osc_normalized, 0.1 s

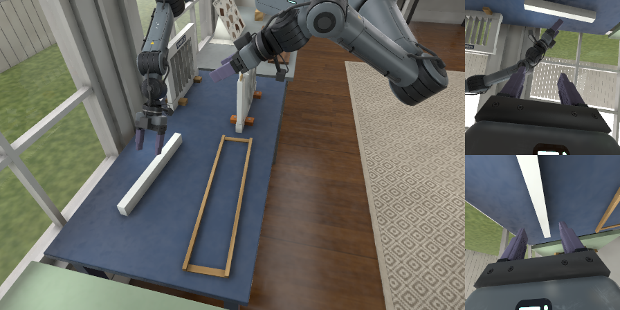R 650 -8 126, 42 28 -86, -55 83 0, 65. L 456 176 435, 43 -69 -58, 85 52 0, 66. Base. Camera 846 738 767, -44 -58 -68, -80 60 0

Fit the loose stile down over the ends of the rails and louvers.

[0.001, -0.001, -0.111, 0.000, 0.000, 0.000, -0.39, 0.000, 0.000, 0.000, 0.000, 0.000, 0.000, -0.40, 0.000, 0.000, 0.000]
